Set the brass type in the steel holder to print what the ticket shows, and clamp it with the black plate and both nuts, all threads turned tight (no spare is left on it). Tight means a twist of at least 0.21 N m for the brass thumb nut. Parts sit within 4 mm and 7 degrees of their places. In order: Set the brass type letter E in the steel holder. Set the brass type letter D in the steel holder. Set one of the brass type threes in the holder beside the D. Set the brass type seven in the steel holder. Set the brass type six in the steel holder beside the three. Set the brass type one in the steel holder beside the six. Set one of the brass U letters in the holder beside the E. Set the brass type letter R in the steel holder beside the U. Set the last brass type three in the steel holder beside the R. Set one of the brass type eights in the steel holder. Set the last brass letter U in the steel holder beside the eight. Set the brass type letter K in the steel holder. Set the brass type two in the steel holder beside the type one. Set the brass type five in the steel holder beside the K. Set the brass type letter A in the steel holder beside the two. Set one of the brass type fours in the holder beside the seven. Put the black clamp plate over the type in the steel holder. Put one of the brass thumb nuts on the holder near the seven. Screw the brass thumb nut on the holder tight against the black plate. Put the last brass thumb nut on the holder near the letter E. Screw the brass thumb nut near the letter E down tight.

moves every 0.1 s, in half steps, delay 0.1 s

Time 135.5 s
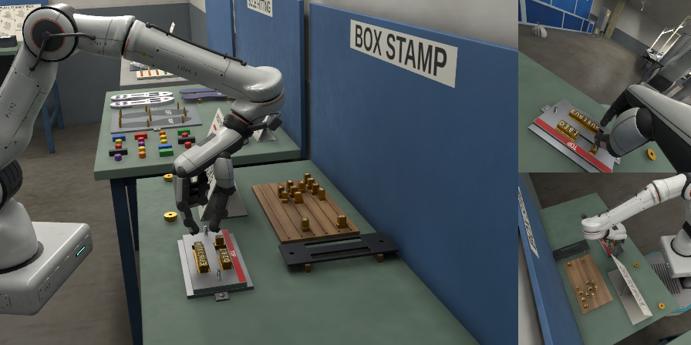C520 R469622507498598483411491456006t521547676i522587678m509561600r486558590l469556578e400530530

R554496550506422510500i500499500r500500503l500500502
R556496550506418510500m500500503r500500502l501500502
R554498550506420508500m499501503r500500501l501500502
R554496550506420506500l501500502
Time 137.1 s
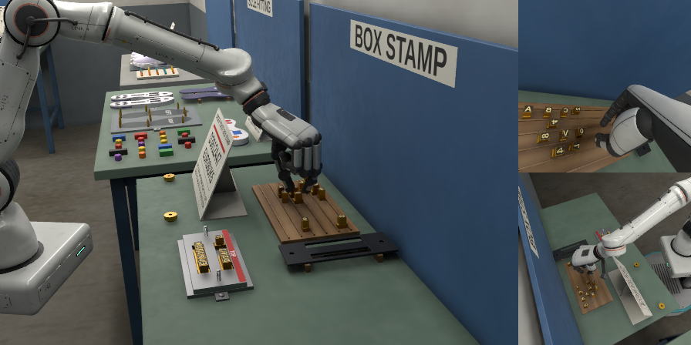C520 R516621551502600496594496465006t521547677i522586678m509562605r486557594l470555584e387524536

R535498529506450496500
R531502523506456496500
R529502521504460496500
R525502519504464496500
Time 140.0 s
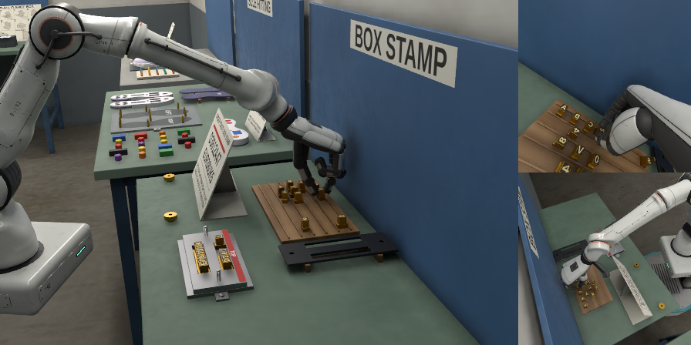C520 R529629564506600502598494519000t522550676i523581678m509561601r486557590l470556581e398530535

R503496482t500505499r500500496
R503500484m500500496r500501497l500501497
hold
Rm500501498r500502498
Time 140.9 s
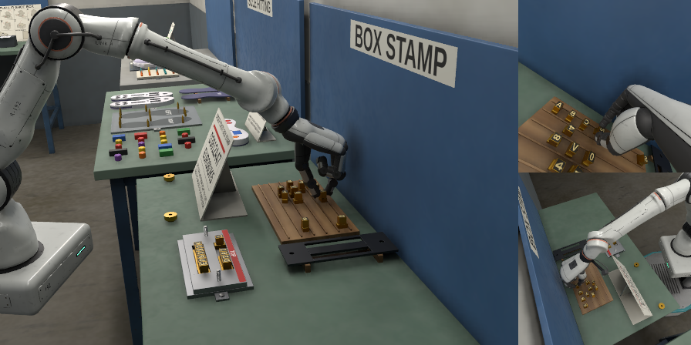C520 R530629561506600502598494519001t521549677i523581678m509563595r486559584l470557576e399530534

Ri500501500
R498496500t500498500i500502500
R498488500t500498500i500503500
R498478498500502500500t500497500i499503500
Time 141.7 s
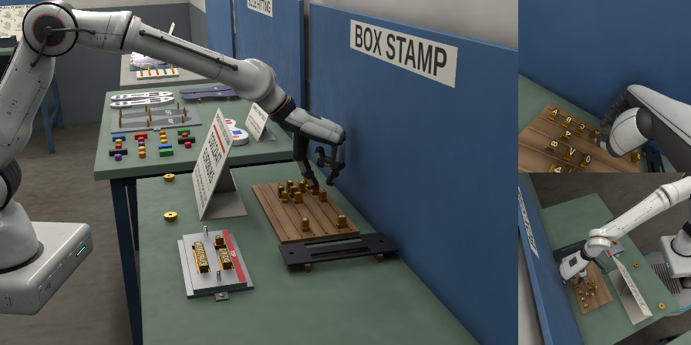C520 R529622561508600502599492508006t521547677i522586678m509563598r486558587l469556579e395528535

R492498500502534494500m500500503r499500503l501500505
R490498500504536492500m500500503r500500503
R490498502504536492500m500500503r500500503
R490500502504538492500r500500503
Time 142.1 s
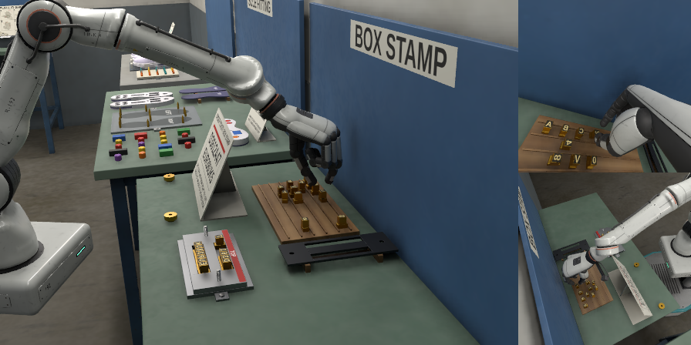C520 R528621561514599503597487481006t521547677i522586678m509563602r486558591l470555584e392526537

R490502502506544492500m499499502
R488500500508552490500r500499502
R488500500510558488500m500499502
R488502500512562486500
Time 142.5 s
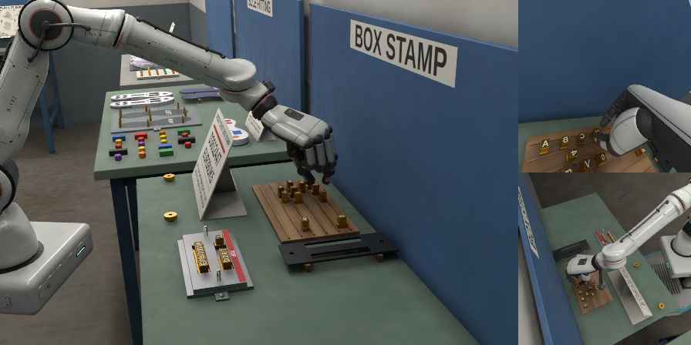C520 R526622561523597504582483446006t521547677i522586678m509562604r486557593l470556584e391527541

R486502502514564486500
R484502501516562489500
R484504499518562489500
R486502500520558491500
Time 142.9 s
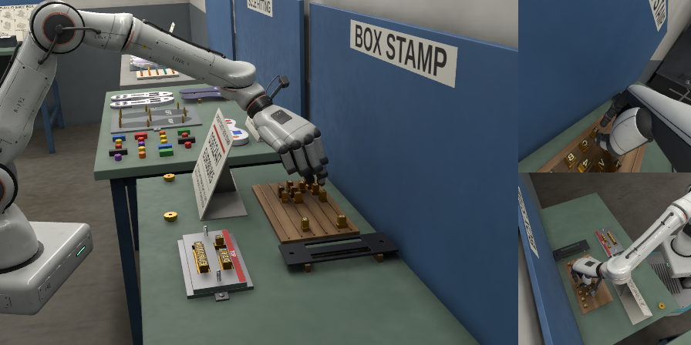C520 R524622562534594503546486413005t521547677i522586678m509562605r486557594l470556584e395530547

R488502502518550493500
R490502500514536494500
R492502500508522496500
hold
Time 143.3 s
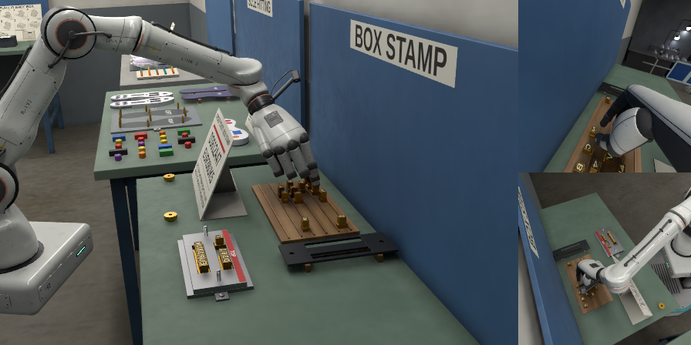C520 R523622562540591503519495402005t521547677i522586678m509562605r486557594l470556584e398533549

hold
R498500498
hold
hold
R512498496500498500500t500498500i500502500
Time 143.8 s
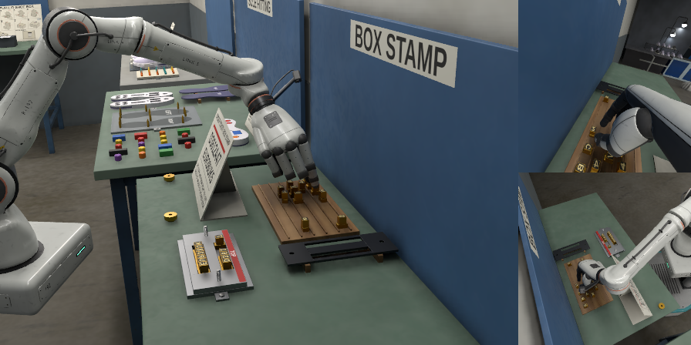C520 R523622562540592503519495402005t521547677i522586678m509562605r486557594l470556584e398533550

R524498493502496500500
R526504491502494500500t500498500
R518510493500494500500
R510518498
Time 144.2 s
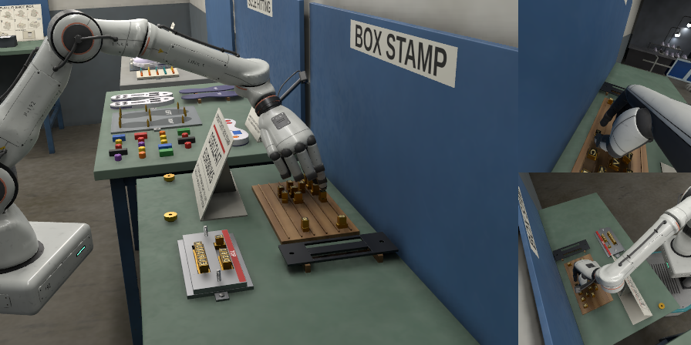C520 R528624561539592505522495403008t521545677i522587678m509562605r486557594l470556584e401535549

R502524498
R498522498
R498514498t500503500i500498500
R496506500t500506500i500496500
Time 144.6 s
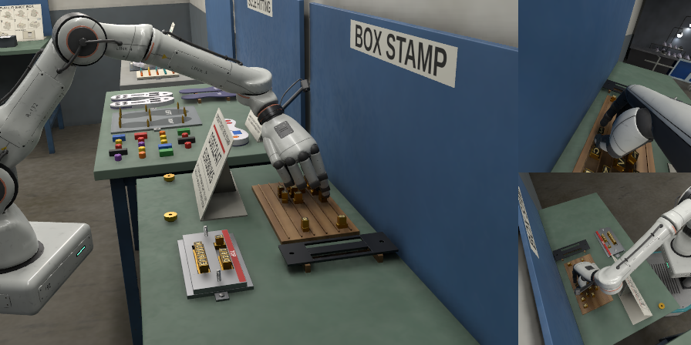C520 R529629561539592505523495403008t521545677i522587678m509562605r486557594l470556584e403536550

Ri500496500
Rt500505500i500495500
Rt500501500i500499500
Rt501505498i501495498m500500498r500500498l500500499
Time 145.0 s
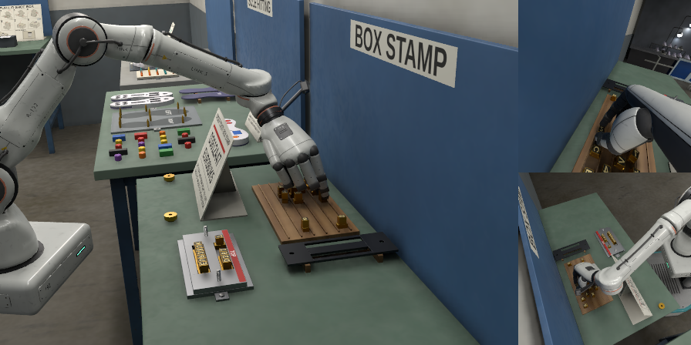C520 R528629561540592505523495403002t521549677i522584679m509562605r486557594l470556584e403536550

R498496498m500499495r500500496l500500496
R498488498t501507498i501494498r500500496l501500496
R498478498m500500495r500500496l501501496
R496464494502504500500m500500495r500500496l501501496
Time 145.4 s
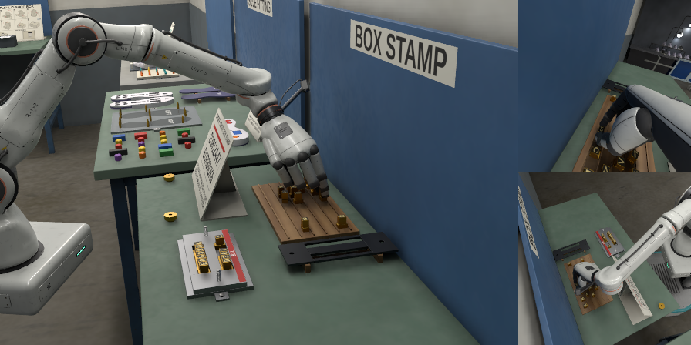C520 R528627561539592505523495403001t521550676i523583678m509562600r486557589l470556580e402536550

R490456486502510500500r500501496
R477458465506524502500m500500496l500501497
R464466445510540504500
R454474429512552504500m500501498r499502498
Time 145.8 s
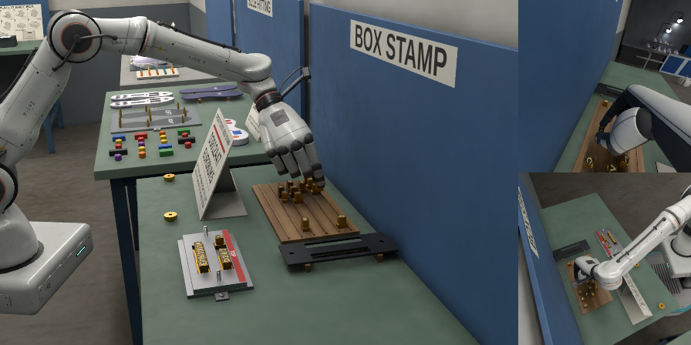C520 R524619554539592502505500400001t521550677i523583678m509562595r486558585l470557576e401534548

R448478420514558504500
R443482414512560504500
R439486408508562504500
R435490406504562504500
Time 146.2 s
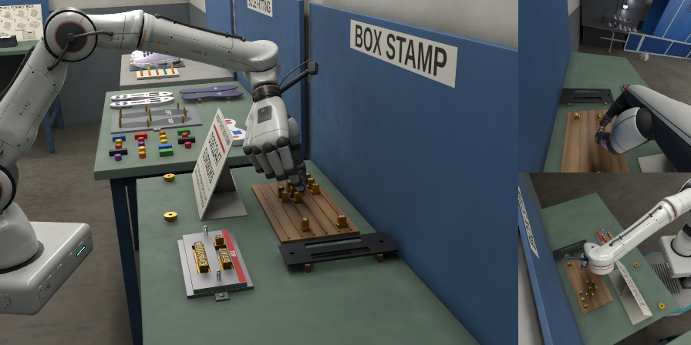C520 R512615536536593494462508408002t521550677i523583678m509563595r486559584l469558576e401533542

R431496408502560502500
R423502410500560502500
R417506415498562500500
R414512423498562498500
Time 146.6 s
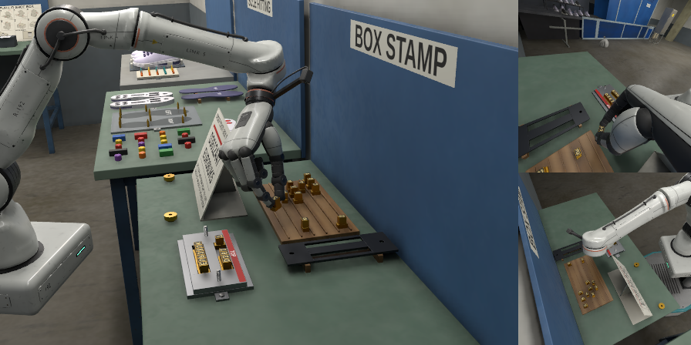C520 R496615516531593480426510433002t521550677i523583678m509563595r486559584l469558576e399531536

R410516429498562496500
R414520441500558492500
R421524451500554492500
R441522464500542494500
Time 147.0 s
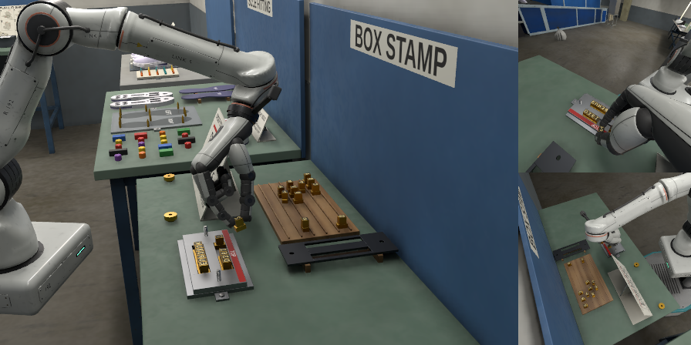C520 R478620502525591468406516471002t521550677i523583678m509563595r486559584l469558576e394527530

R465514479500524496500
R480506489500512498500
hold
hold
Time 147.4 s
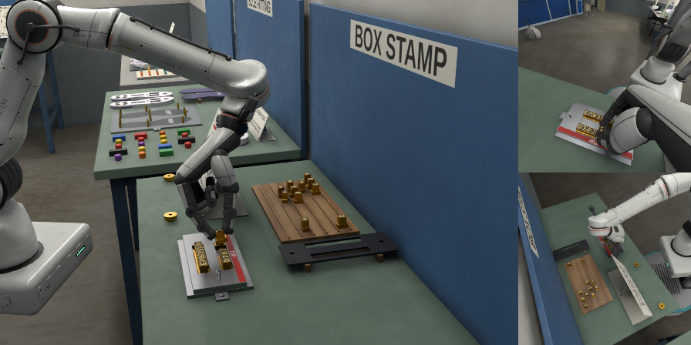C520 R473622499524591465403518482002t521550677i523583678m509563595r486559584l469558576e392526529

R498500500500500502500
hold
hold
hold
R500504498500498500500
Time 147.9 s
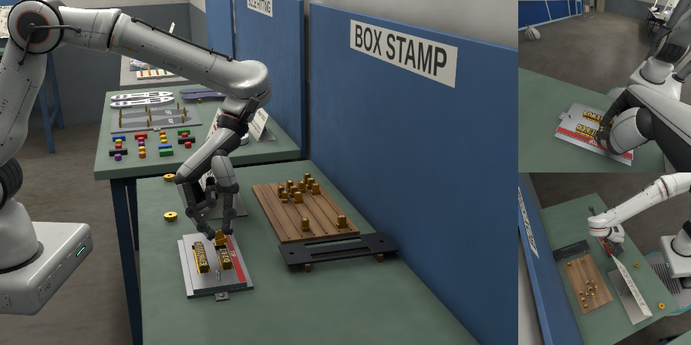C520 R473622499523591465403517482002t521550677i523583678m509563595r486559584l469558576e393526529

R500512498500496500500
R500520498500496500500
R498520500
R496516500
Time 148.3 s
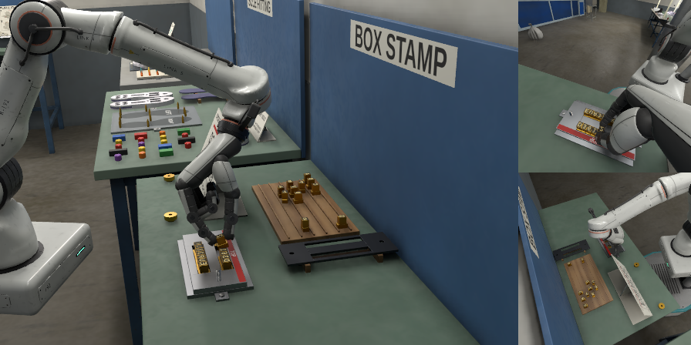C520 R473626499523591465404517480002t521550677i523583678m509563595r486559584l469558576e394527529

R496510500
R496504498
R496500498500500504500
R500498500498500512500
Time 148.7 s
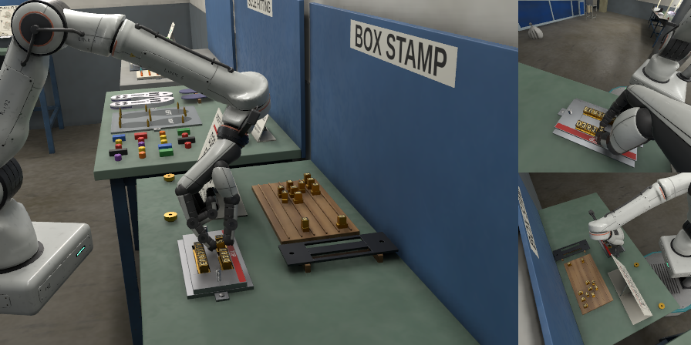C520 R473628499523591465404517480002t521550677i523583678m509563595r486559584l469558576e394527529

R506500502495500522500
R510502502493500528500
R512504500493500528500
R508506498495500516500
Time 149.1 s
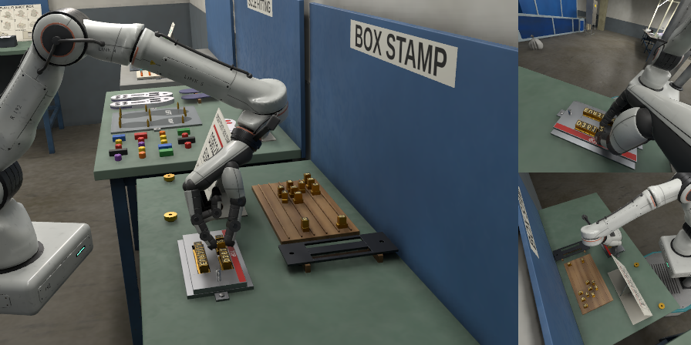C520 R474628500506592462402498479002t522550677i523583678m509563595r486559584l469558576e406535530

R502508496
R498506494
R498506494
hold
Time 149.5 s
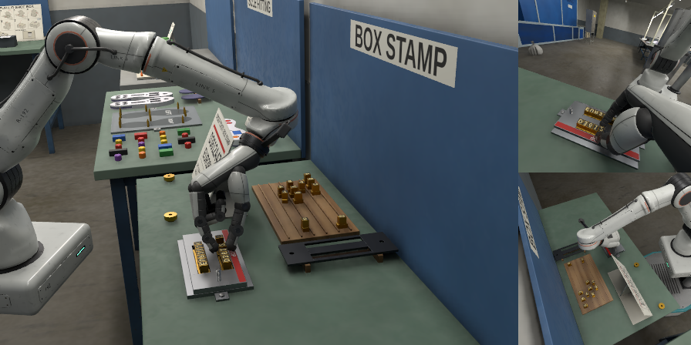C520 R475630499504592461402495479001t521550676i523583678m509563595r486559584l469558576e408536530

hold
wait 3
R498502498t500503499i500497499
Rt500499500i500499500
Ri500501500
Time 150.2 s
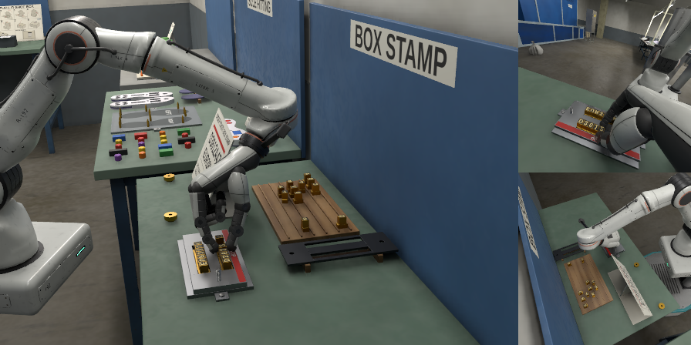C520 R475630499504592461402496479002t521551676i522584678m509563595r486559584l469558576e408536530

R498498498t500498500i500501500
R498492498t500497500i500502499
R500482500500500502500t500497500
R504468502502494504500
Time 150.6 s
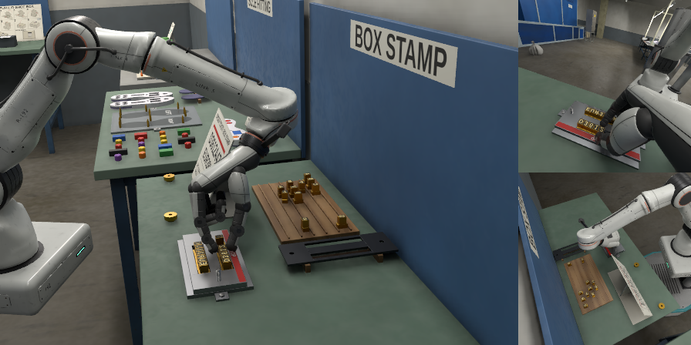C520 R475629499504592461402495479005t521548676i523585678m509563595r486559584l469558576e407536530

R510462508502488506500i499502500m499499511r500498510l501498509
R525470517506472510500t501504499i500498500m499499509r500498508l501498507
R539484525507458516500t500500501i499500500m499500509r500499508l500499507
R551492532509448520500t500502500m500500502r500500502l500500502
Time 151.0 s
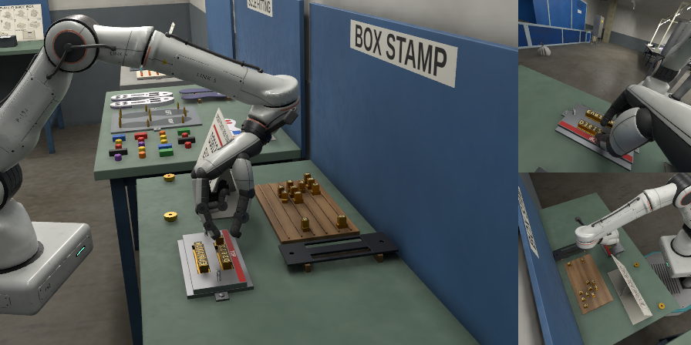C520 R479622501504594465407490464004t521549676i522586678m509562603r486557592l470555583e408537532

R555494536511442520500t500503499i500498499m500500497r500501498l500501498
R555496536511438518500t500500499i500501501m500500501r500500501l501500500
R553494536512438514500t500498501i500500501
R555494536514438512500t500496501i500501501
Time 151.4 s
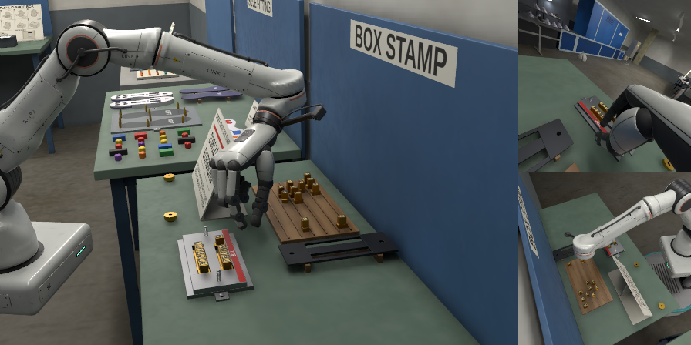C520 R491622510501597475433482428003t521550676i522586678m509562604r486557593l470556583e410539537

R557494536514438510500
R557496536514438510500
R555496536514438508500
R553500536514440504500
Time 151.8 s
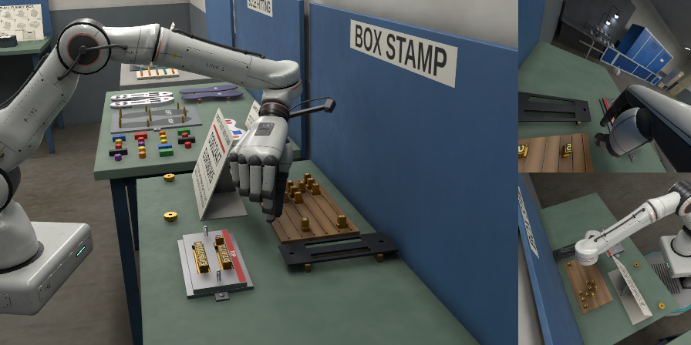C520 R503621518500599485475485404006t521547677i522586678m509562606r486557594l470555584e408538540

R547502531514444502500
R535502523512458500500
R522500515508474498500
R508500506504488498500
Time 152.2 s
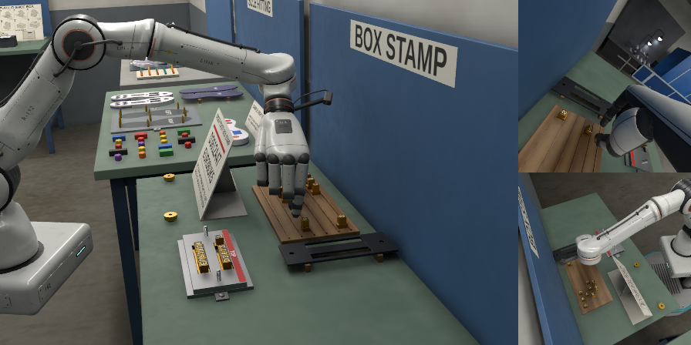C520 R512622524500600493509493401006t521547677i522586678m509562606r486557594l470555584e406536539

hold
hold
hold
hold
